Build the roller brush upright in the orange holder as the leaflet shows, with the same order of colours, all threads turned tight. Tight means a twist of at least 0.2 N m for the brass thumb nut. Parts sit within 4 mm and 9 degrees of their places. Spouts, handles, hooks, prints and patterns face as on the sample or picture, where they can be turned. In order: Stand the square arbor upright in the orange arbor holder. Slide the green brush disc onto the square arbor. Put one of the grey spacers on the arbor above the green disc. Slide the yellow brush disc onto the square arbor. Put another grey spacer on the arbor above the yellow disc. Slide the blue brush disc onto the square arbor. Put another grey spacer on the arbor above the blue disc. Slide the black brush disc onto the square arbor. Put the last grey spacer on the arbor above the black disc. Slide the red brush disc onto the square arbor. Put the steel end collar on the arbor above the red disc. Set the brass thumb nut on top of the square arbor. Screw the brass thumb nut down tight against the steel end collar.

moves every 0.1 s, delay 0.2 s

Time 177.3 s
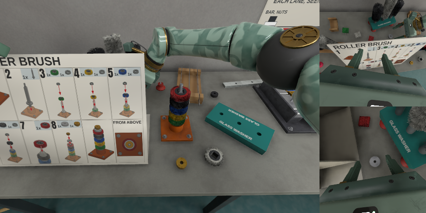C546 R475593354447585499499500600063e549531301 L421532316515585551596500470055e366520245 E500546

R500519500
R500513499
R500507500
hold
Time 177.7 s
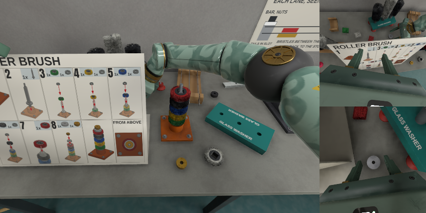C546 R474601354447585500500500600063e548535301 L421532316515585551596500470055e366520245 E500546

R500499499
R500499499500500500472
hold
hold
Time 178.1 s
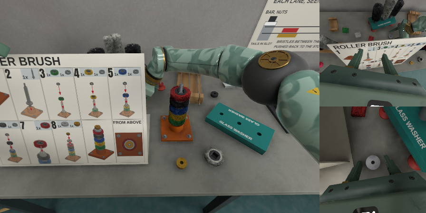C546 R474603354447585500500500600063e548537301 L421532316515585551596500470055e366520245 E500546

hold
hold
R500499499500500500495
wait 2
R501488500
R501476499
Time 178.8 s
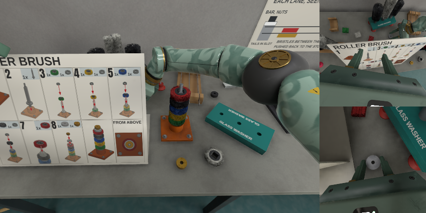C546 R474603354447585500500500600040e548537301 L421532316515585551596500470055e366520245 E500546

R504466499
R508460498 L500499499
R516455497500501500500
R523453495500502500500e525463494
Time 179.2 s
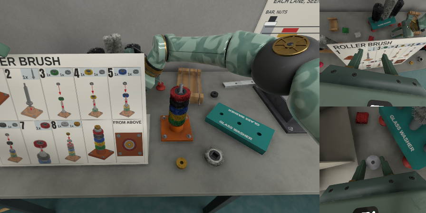C546 R475593354447585500500500600040e550531301 L421532316515585551596500470055e366520245 E500546

R526452495499503500500
R526452495
R526452495500502500500
R526452494500502500500
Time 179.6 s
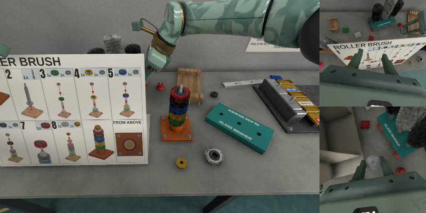C546 R485573352447585502504500600040e560516299 L421532316515585551596500470055e366520245 E500546

R528453492500502500500
R530458488500503500500
R534471479500503500500
R538485470499503500500e543480475
